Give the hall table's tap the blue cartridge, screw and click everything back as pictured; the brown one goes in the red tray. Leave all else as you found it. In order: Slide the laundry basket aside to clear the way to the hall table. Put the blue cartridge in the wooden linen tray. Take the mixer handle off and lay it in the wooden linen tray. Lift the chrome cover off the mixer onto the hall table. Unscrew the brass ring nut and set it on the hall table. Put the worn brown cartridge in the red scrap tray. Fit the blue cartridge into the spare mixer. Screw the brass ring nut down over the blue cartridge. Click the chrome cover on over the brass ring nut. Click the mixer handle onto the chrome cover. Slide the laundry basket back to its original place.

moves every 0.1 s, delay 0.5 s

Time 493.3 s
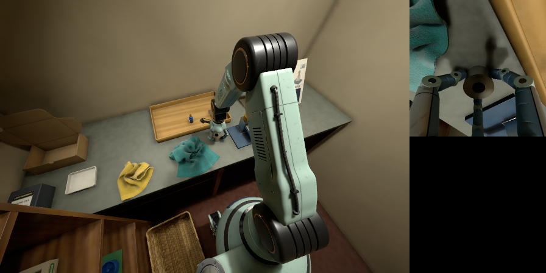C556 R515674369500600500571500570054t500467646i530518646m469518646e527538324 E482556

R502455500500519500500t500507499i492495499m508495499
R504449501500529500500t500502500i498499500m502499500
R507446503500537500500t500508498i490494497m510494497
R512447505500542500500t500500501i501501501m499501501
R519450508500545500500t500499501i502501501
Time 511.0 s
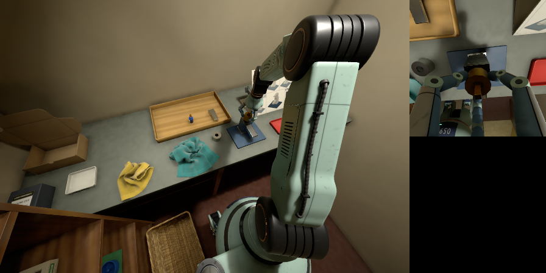C556 R559647386500600500599500485041t500472646i524515646m475513646e551530318 E482556

R499499500500444500500
R499499500500444499500
R499500500500444499500i482486491
R499499500500444500500
R500499500500444500500
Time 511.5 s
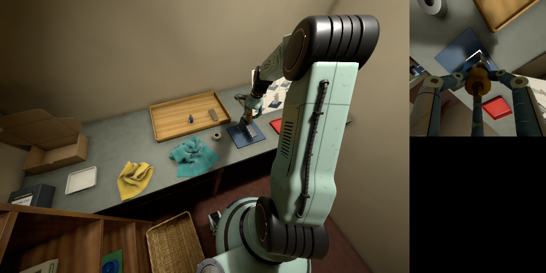C556 R559647386500600500562500578041t500472646i524515646m476513646e551530318 E482556

R500500500500444500500
R499499500500444499500
R499499500500444499500
R500500500500445500500
R500500500499444500500
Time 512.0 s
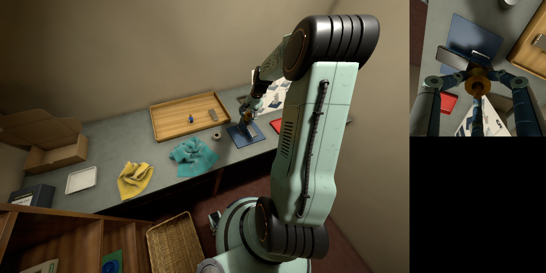C556 R559646386500600500464500593041t500472646i524515646m475513646e551530318 E482556

R500499500500445499500
R500499500500444500500
R500500499500444500500t500513495i484488492m518492492
R500500500500444500500t500506498i493495497m508497497
R500499500500446500500t500499500i501500500m499500500
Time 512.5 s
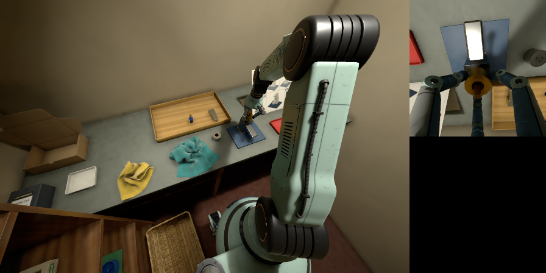C556 R559646386500600500401500514040t500471646i525514646m476513646e551530318 E482556

R500500500500463500500t500497500i502501500m498501500
R500500500500485500500t500496500i504502500m496502500
Rt500493500i505503500m494504500
R500500500500500500500t500496500
R500500500500501500500i503501500
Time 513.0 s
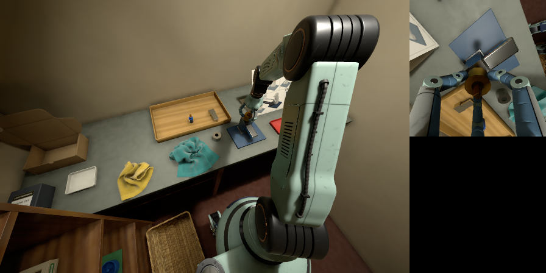C556 R559646386500600500438500422041t500471646i525515646m476514646e551530319 E482556

R500500500500517500500i501500500m499501500
R500500500500537500500
R500500500500547500500
R500500500500549500500
R500500500500549500500
